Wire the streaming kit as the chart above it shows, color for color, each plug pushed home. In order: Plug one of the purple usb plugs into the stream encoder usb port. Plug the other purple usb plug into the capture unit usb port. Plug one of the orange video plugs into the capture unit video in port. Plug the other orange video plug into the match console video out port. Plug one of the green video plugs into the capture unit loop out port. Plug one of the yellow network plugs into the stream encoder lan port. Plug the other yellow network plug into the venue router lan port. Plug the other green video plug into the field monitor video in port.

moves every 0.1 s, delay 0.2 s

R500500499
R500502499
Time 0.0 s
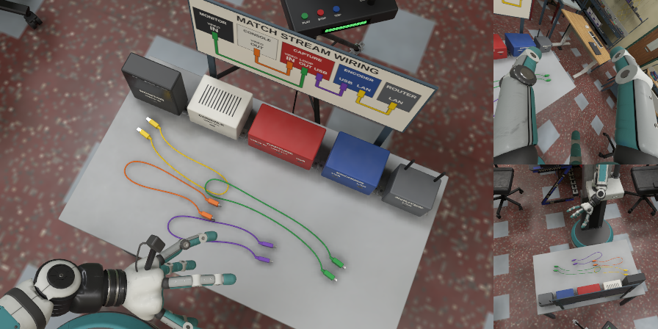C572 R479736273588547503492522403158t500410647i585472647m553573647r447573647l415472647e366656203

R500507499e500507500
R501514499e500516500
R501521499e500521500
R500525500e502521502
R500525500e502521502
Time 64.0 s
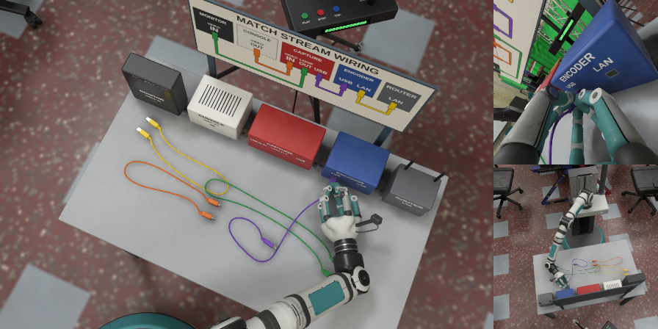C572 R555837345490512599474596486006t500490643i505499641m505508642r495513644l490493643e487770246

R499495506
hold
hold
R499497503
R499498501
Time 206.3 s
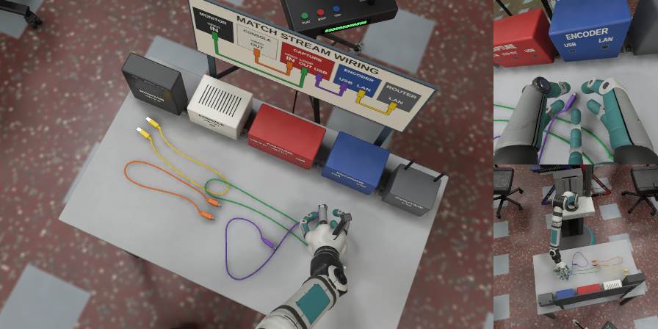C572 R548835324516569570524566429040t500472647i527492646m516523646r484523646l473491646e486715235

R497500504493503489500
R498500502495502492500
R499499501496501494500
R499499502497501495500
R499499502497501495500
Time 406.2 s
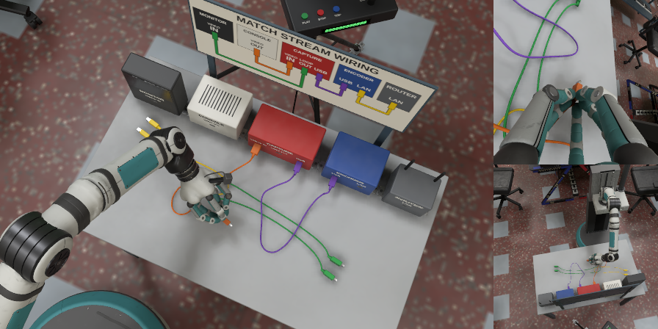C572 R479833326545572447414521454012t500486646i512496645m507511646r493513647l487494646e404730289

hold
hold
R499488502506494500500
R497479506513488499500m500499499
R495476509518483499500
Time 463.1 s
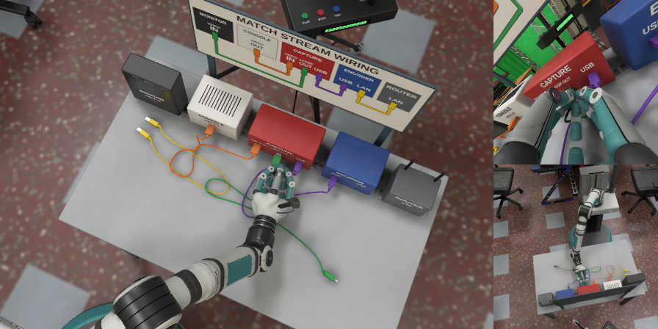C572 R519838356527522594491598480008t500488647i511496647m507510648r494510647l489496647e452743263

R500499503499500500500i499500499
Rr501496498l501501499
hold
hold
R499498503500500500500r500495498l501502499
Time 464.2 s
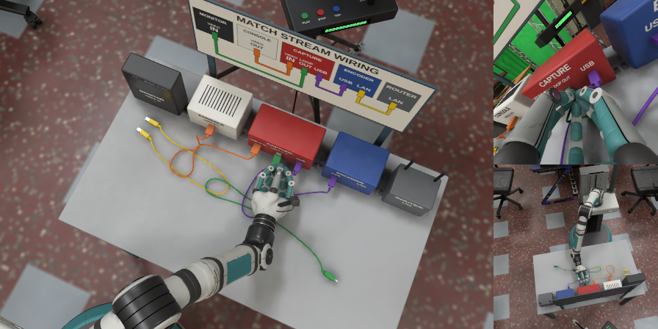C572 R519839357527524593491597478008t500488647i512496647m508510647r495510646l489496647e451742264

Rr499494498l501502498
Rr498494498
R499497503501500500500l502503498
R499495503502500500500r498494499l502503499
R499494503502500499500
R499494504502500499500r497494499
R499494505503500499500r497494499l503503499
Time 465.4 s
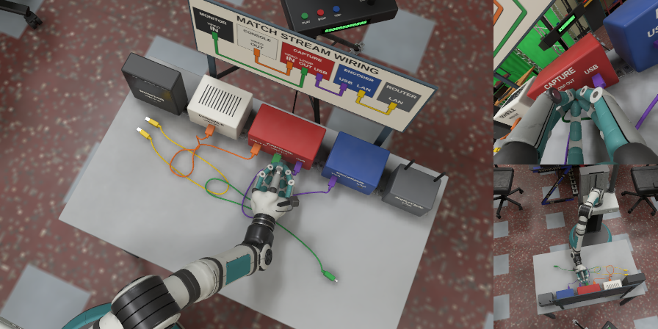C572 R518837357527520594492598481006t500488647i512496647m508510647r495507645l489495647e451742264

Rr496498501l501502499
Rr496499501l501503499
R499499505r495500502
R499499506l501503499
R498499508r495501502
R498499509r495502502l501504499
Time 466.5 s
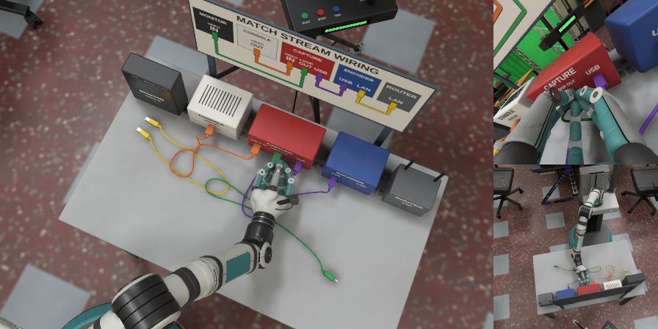C572 R518837359527520594492598482006t500488648i512496647m508510647r495506645l489494647e451743264

Rr492505505l502506498
R499499505
R499498502r491506505l503507498
R499497498499500500500t500500499i500500499m500500499r490508506l501506498
R498496496497500500500t500499499m500500499r490509505l501506497
R497494494494500500500t500500499l501503498
R496488493491499499500t500496500i503499500m502503500r490507502l497498500
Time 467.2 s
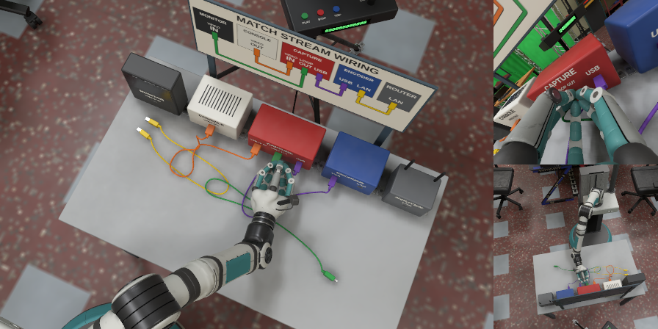C572 R519836358527521594492598480009t500488647i512496647m508510647r493510647l488497647e451741264

R496481492488498499500t500498500i501500500m501501500r494502500l497496501
R496476492485496498500t500495500i504499500m503504500r494502499l495496501
R497473492483495497500t500499500i502499501m501501500r502497498l498498501
R498472493482493496500t500496500i505498500m503504500r504499497l495498500
R499473494483493495500t500495500i506498500m503505500r503501497l494498500
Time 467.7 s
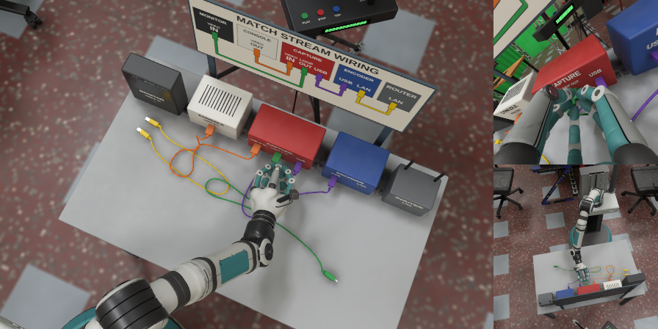C572 R517829354524539589495592460022t500484647i515495646m509513647r483518649l485496646e444727259

R500482496490496496500r502501498
R499493498496498499500
hold
R499499499500500500500
R499499499
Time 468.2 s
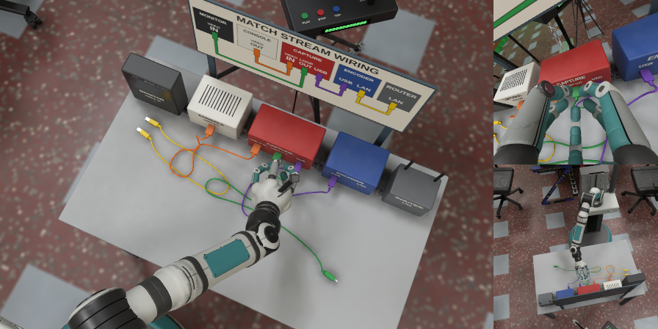C572 R517821352520555581504582443027t500478647i521493646m513518646r487517646l479494647e440720256

hold
hold
B500494500
B501483500
B501470500
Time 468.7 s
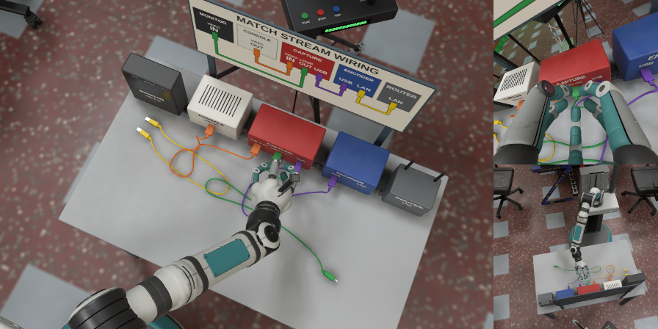C572 R517821352521555581504582443027t500478647i521493646m513518647r487517646l479493647e441720256

B501459500
B502450500
B502443501
B502437501
B502434500
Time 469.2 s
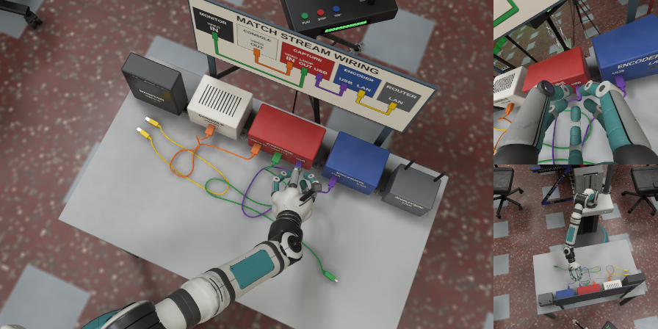C572 R535821344521555581504582444027t500478647i521493646m513518647r487517646l479493647e461720247

B502434500
B502436500
B502440501
B502447501
B502455500
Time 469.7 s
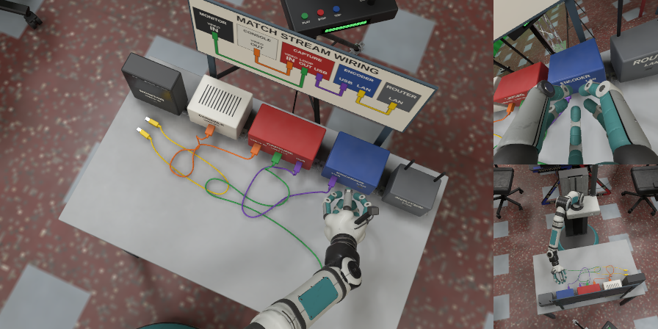C572 R569821329520555581504582444027t500478647i521493646m513518647r487517646l479493647e493720233

B501465500
B501476500
B500488500
hold
hold
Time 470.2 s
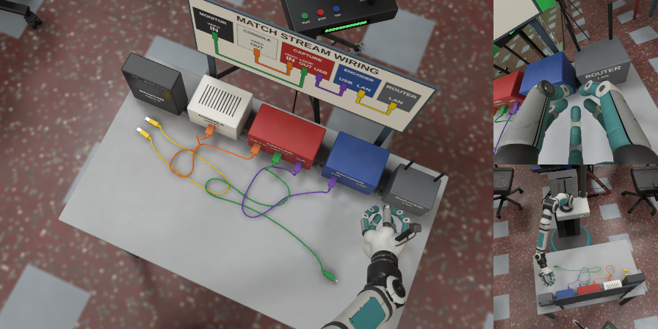C572 R584821322520555581504583444027t500478647i521493646m513518647r487517646l479493647e508720226

hold
hold
hold
hold
hold
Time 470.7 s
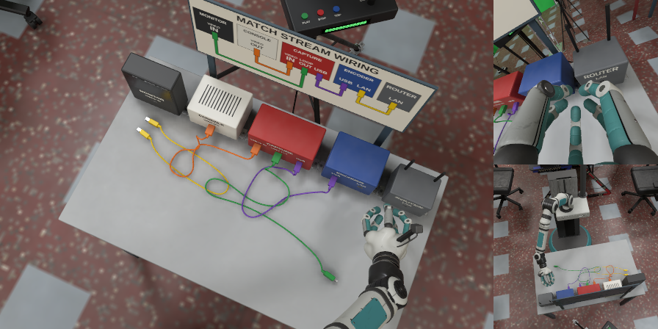C572 R584821322520555581504582444027t500478647i521493646m513518647r487517646l479493647e508720226

R487491500499496497500t500499500m501500500r499501500
R473484503498491495500t500495500i504499500m503503500r497504500l496498500
R458482509497486493500t500494500i506498500m504505500r496505500l494498500
R449486514496483492500t500495500
R444490518496481491500
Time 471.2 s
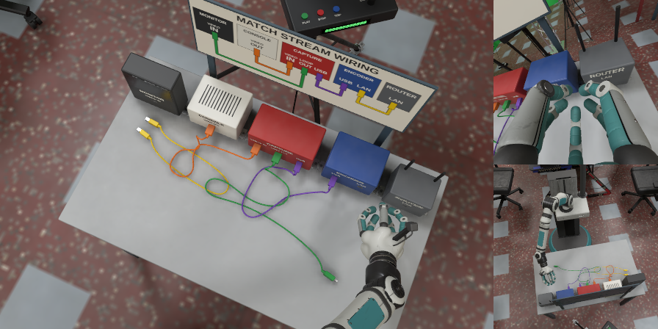C572 R577817323516555582513581443032t500476647i523493646m514519646r486519646l478493647e503715225

R443493520496481492500
R443495521497481492500
R443496521498481492500
R443498521499480493500
R443499522499480493500
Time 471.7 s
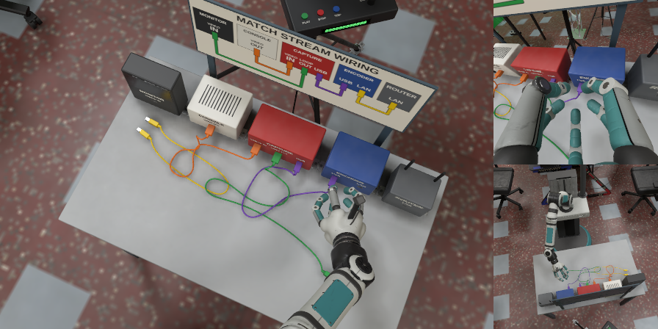C572 R546813334498560580544573447040t500472647i527491646m517523647r483522646l473491647e492710228

R444499522499480493500
R444500522500480492500
R444501522500480492500
R444502523501481493500
R444502523501481493500
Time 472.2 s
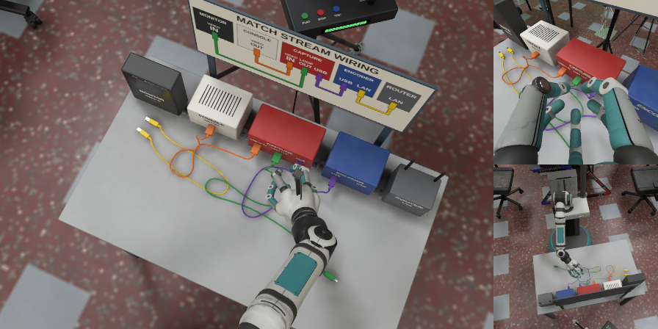C572 R516813346478563575570563467040t500472647i527491646m517523647r483522646l473491647e484710235

R444503522502480492500
R444504522503480492500
R445505523503480492500
R445506523503480493500
R445507522504481493500
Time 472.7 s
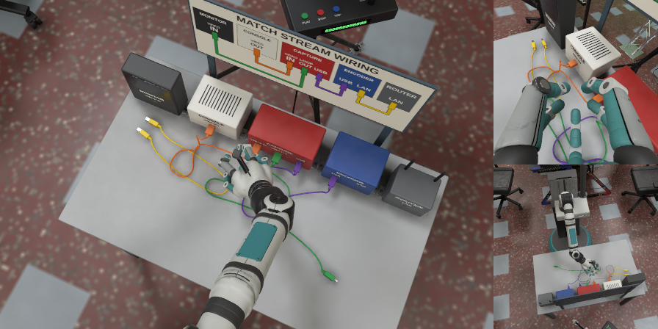C572 R485816359462565566585552497040t500472647i527491646m517523647r483522646l473491647e476713244

R446508522505481493500
R446508523506481493500
R446511523506481493500
R446512522506482493500
R447515522507482493500
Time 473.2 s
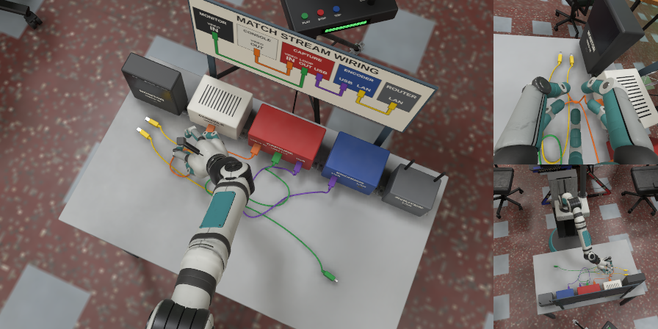C572 R455821371450567555587539532040t500472647i527491646m517523647r483522646l473491647e467723255

R450517521507483493500
R459519517506487495500
R469517513504491497500
R480516508502495499500
R488514505501497499500
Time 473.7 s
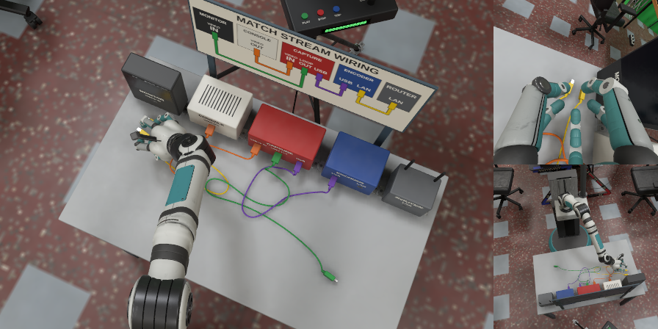C572 R429830382443568546577524559040t500472647i527491646m517523647r483522646l473491647e458737266

R496508502
hold
R501498498
hold
hold
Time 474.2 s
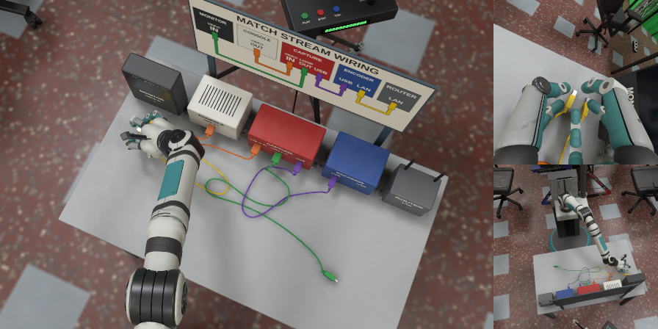C572 R425835385442569544575522563040t500472647i527491646m517523647r483522646l473491647e456741268

hold
hold
R502498498
hold
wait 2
R501502503
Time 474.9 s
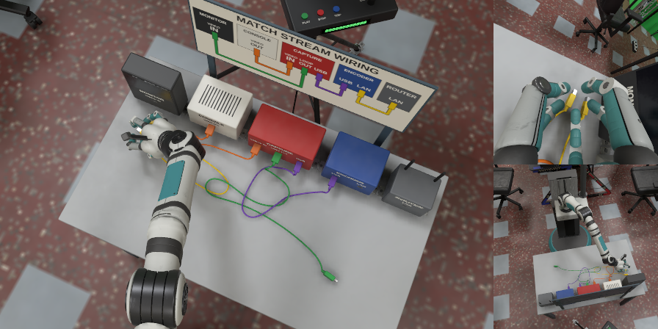C572 R425835384442568545575522562040t500472647i527491646m517523647r483522646l473491647e457741268

R501506506500500501500
R499510505
R498510502
R498509500
R499508500t500502500i499500500m499499500r501499500l502500500
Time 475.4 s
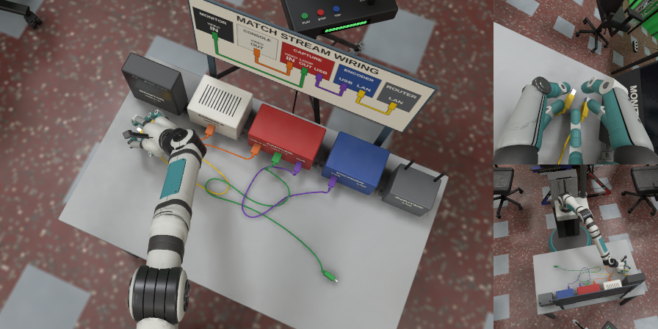C572 R425839387442568544575523562040t500472647i527491646m517523647r483522646l473491647e457746270

R500506499t500502499i498501499m498498499r502498499l503501499
R500505499t500505498i493502497m495494497r504494497l508502497
R500503499t500502500i498501500m499498500r501499500l502501500
R500504499t500502501i498501501m499498501r501498501l502501501
Rt500498501i503499501m502502501r498502501l498500501
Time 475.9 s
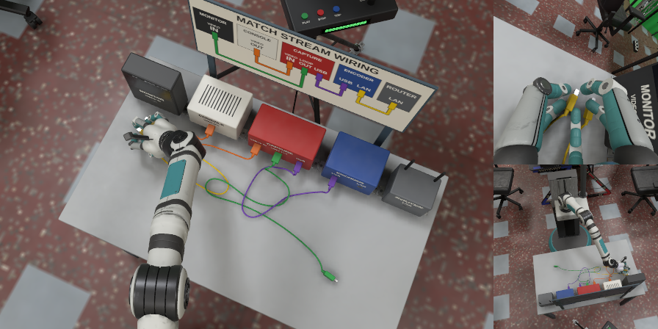C572 R424843387442568544575523562031t500476645i523493645m514519645r486519645l478493645e457749271

Rt500503499i496501499m497496498r501497499l504502498
Rt500506497i492503496m495493496r504494497l508503496
Rt500508496i489504495m493491495r505492496l510504495
Rm495493496l509504496
Rt500503499m497496498r502493497
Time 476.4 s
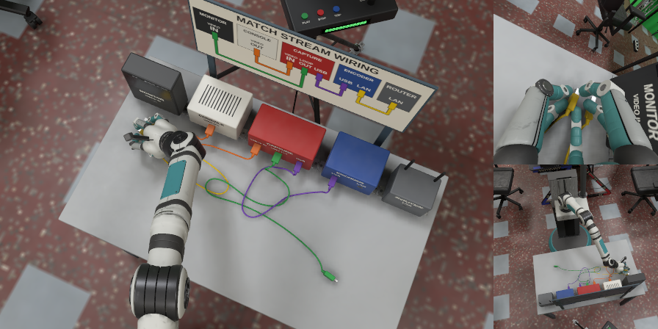C572 R425844387442568544575523562021t500481644i517495643m510514643r490517644l483492644e457749271

Ri498500500r501494498
Rt500501500m499499500
Rt500501500i499500500r500494498l504505498
hold
hold
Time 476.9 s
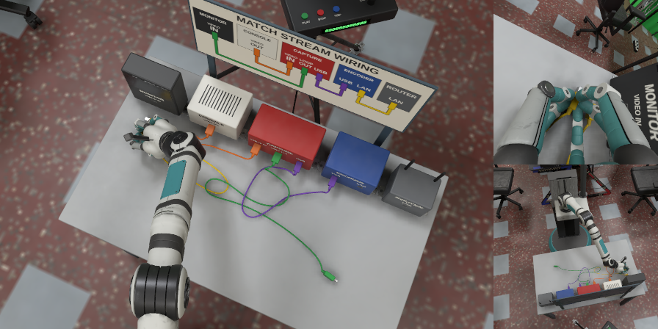C572 R424844387442568544575523562014t500484643i513496642m507510641r493516643l486492643e457749271

hold
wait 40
R500497498
R500491498
R501483499
R501474499
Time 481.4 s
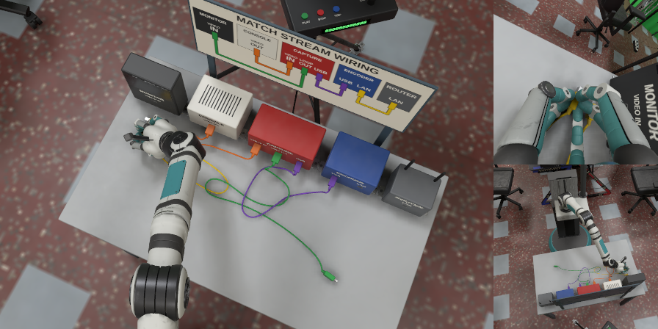C572 R424843387442568544575523562014t500484643i513496641m507510641r493516643l486492643e456749271

R501470498
R500479498
hold
hold
hold
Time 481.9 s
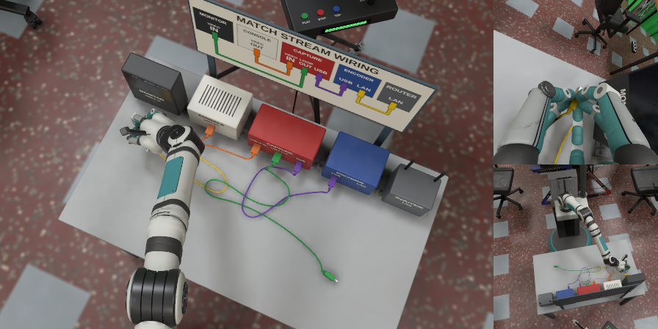C572 R424833387442568544575523562014t500484643i513496641m507510641r493516643l486492643e456743269

hold
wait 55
R498489492501500501500t500502499i497501498m498497498r501492496l506506496
R496479485502501502500t500507496i490503494m494492494r506486492l513508491
R493470478503502502500t500508495i489504493m493491493r506485491l514509490
R491466473503502503500m494492494
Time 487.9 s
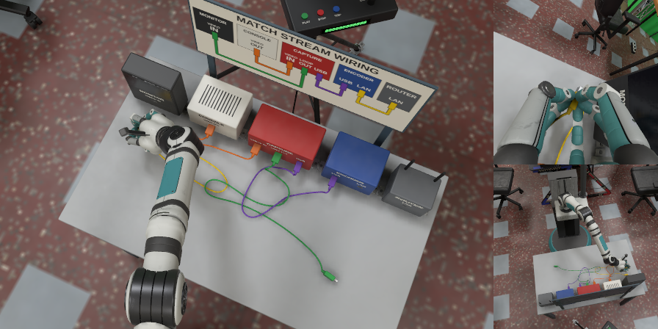C572 R423828383441566546575523562010t500487641i509496640m507508640r495514642l488491643e456738266

R490462470503502503500t500504498i494503496m495493495r504487493l512509492
R491461469503502504500t500505497m494493494r504487492l512509491
R491460468503503504500i494503496
R492461468503503504500
R493461467504503504500
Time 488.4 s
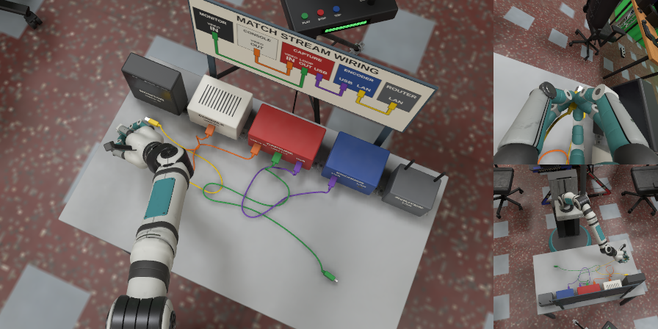C572 R418808368440559553577524559009t500488641i508496639m507508640r495514642l488491642e454716251

R494463466504503505500
R495463465504503505500
R496463464505504505500
R496463464506504505500
R496464464506504505500
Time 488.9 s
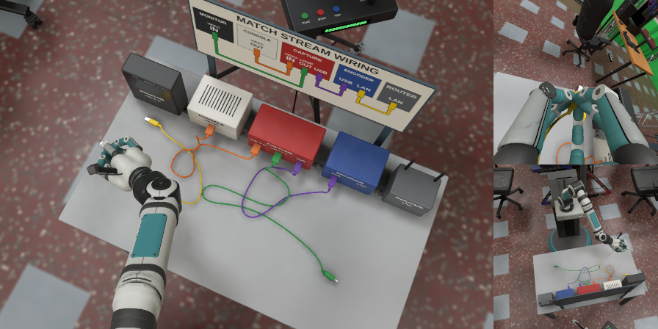C572 R415790352439550561578526557009t500488641i508496639m507508640r495514642l488491642e453700230

R497465463505504505500
R498465463505504506500
R498466464506504506500
R498467465506504505500
R499472470505504504500
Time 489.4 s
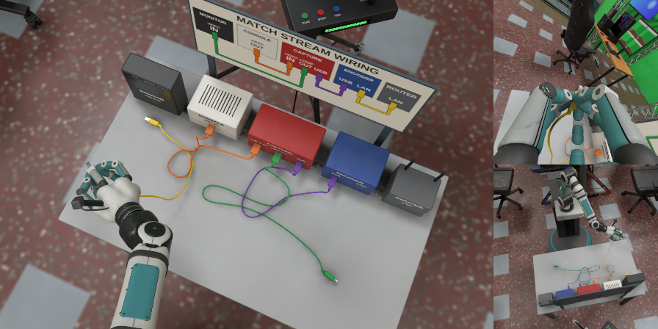C572 R414771334440537571580528553009t500488641i508496639m507508640r495514642l488491642e452690205

R499478476503503503500
R499488487502501502500
R500495495
hold
hold
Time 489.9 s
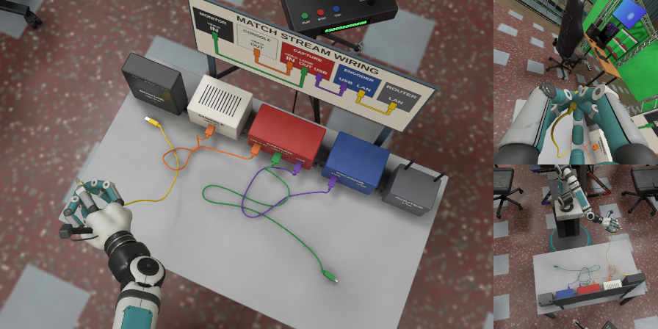C572 R413762324442530575581529551009t500488641i508496639m507508640r495514642l488491642e452689190

hold
hold
Rr504486492
hold
hold
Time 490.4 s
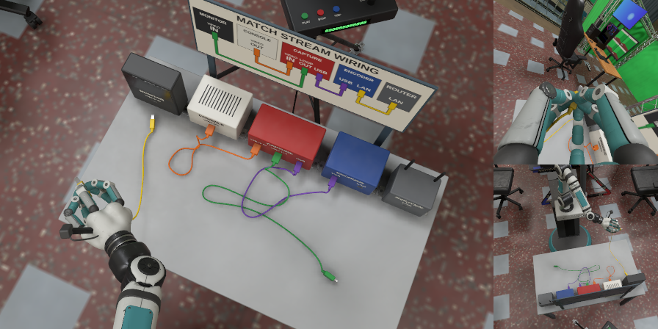C572 R413762324442531575581529551009t500488641i508496639m507508640r495514642l488491642e452689190

hold
hold
hold
R501499499
hold
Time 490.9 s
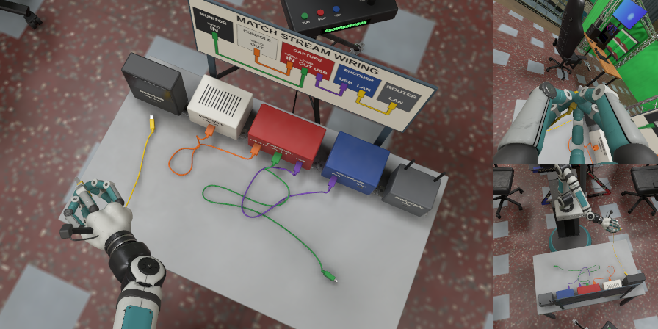C572 R413762324442531575581529551009t500488641i508496639m507508640r495514642l488491642e452689190

hold
hold
hold
hold
hold
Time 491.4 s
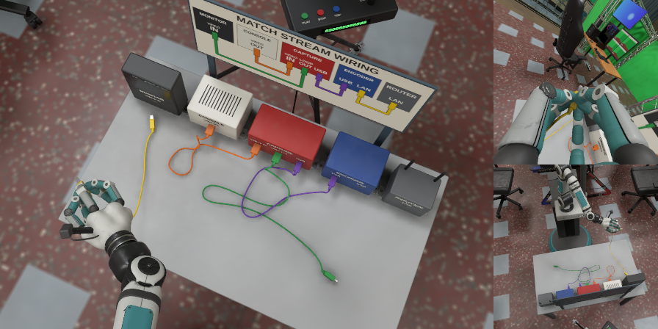C572 R413762324442531575581529551009t500488641i508496639m507508640r495514642l488491642e452689191

hold
hold
hold
R505484495499498502500
R509469490498496505500
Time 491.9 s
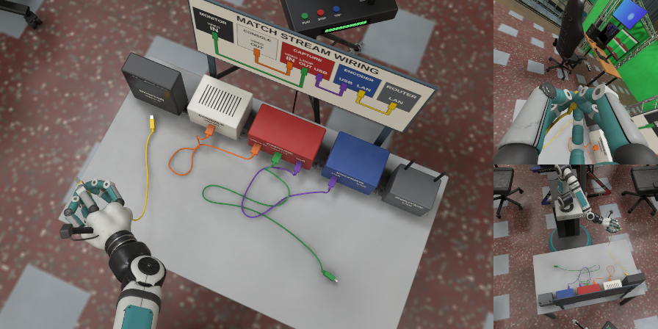C572 R413762324442531575581529551009t500488641i508496639m507508640r495514642l488491642e452689191

R514457486498495507500
R517452484497494508500
R522450484497494508500
R526452484496495508500
R531456485494498508500
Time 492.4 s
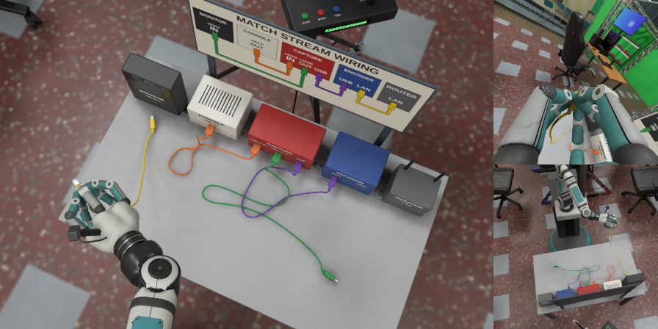C572 R420741317432526568572540556009t500488641i508496639m507508640r495514642l488491642e451689180

R537461486493501509500
R543467487491504509500
R547473488489506509500l512510492
R551478489488509508500
R553484491488511508500
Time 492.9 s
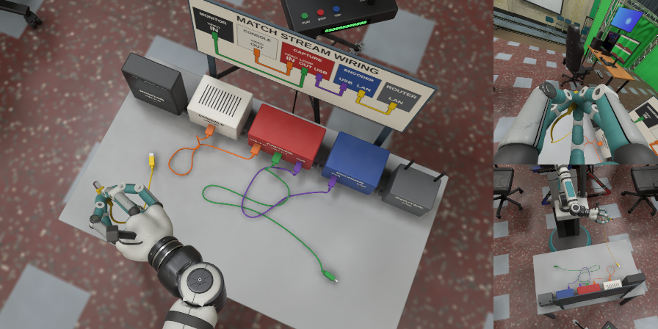C572 R440722310430525567566559547009t500488641i508496639m507508640r495514642l488491642e447689175

R554490492488512508500l512510491
R554495493488512509500
R555500494489512509500
R555504495490513509500
R555509496491513509500
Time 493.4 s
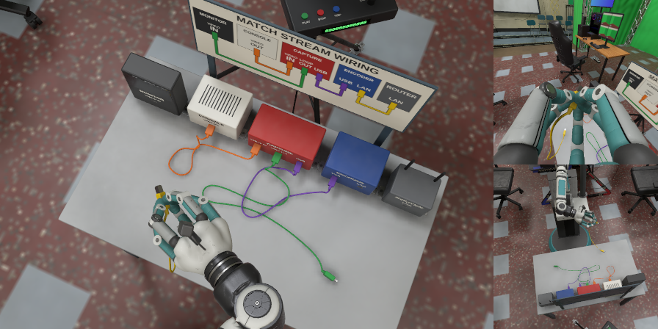C572 R471717306441531575561577516009t500488641i508496639m507508640r495514642l488491643e446689178

R554512496492513510500
R554517497493512510500
R552520498493512510500
R550523498494512511500
R548526499495512511500
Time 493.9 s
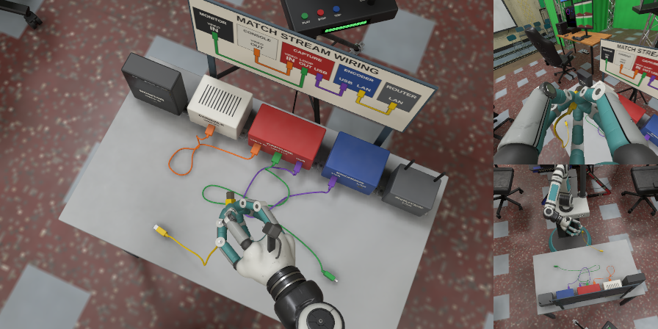C572 R497725304452533581548587494009t500488641i508496639m507508640r495514642l488491643e452689187

R546530500496511511500
R544533501496510510500
R542535501496510510500
R539538502496509510500
R536541503497508510500
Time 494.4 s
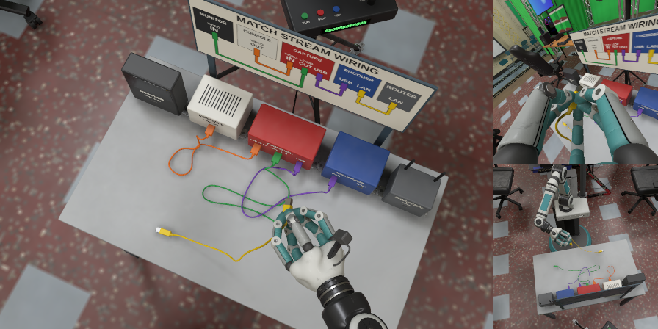C572 R522741305462531587527594479009t500488641i508496639m507508640r495514642l488491643e466690196

R534543505498508510500
R531545506498507510500
R528546507498506510500
R526546507498506510500
R525547508498505510500
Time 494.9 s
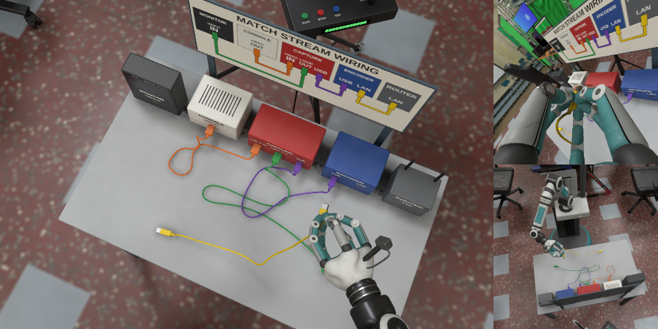C572 R540765308467528590506596472009t500488641i508496639m507508640r495514642l488491643e484697206

R523548509499505510500
R521549510499504510500
R520549511499504509500r503486491
R520549513500504509500
R519549514500504510500r503486492
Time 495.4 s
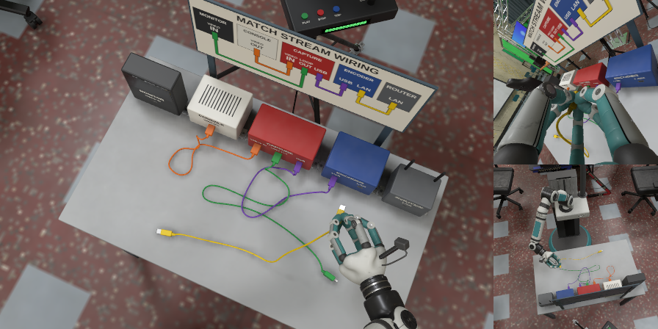C572 R552791314469525592486594470009t500488641i508496639m507508640r495514642l488491643e503711217

R519548515500504510500
R519547517500504510500
R519547518500503509500
R517545520500503507500
R515541520500502506500
